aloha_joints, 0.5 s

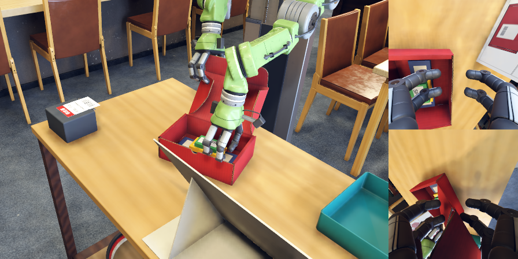R joints -20 -39 63 90 149 108 8, 451 -45 164, 39 20 -90, -87 39 -29, 41, tips 19 -28 131, 18 29 131, -18 20 143, -18 -24 137. L joints -8 32 28 31 153 98 -23, 677 108 93, 16 -6 -99, 99 0 16, 41, tips 19 29 131, 18 -29 131, -18 -28 130, -18 29 131. Torso joints 761. Base. Camera 1378 395 672, -74 -38 -56, -48 87 4
[-0.133, 0.562, 0.492, 0.535, 2.664, 1.704, -0.395, 0.33, 0.019, 0.029, 0.131, 0.018, -0.029, 0.131, -0.018, -0.028, 0.130, -0.018, 0.029, 0.131, -0.357, -0.672, 1.099, 1.572, 2.597, 1.880, 0.136, 0.33, 0.019, -0.028, 0.131, 0.018, 0.029, 0.131, -0.018, 0.020, 0.143, -0.018, -0.024, 0.137, 0.761, 0.000, 0.000, 0.000]

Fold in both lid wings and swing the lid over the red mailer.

[-0.141, 0.564, 0.479, 0.540, 2.674, 1.680, -0.380, 0.33, 0.019, 0.029, 0.131, 0.018, -0.029, 0.130, -0.018, -0.028, 0.130, -0.018, 0.028, 0.131, -0.356, -0.671, 1.097, 1.571, 2.598, 1.879, 0.137, 0.33, 0.019, -0.028, 0.131, 0.018, 0.029, 0.131, -0.019, 0.016, 0.142, -0.018, -0.021, 0.137, 0.761, 0.000, 0.000, 0.000]
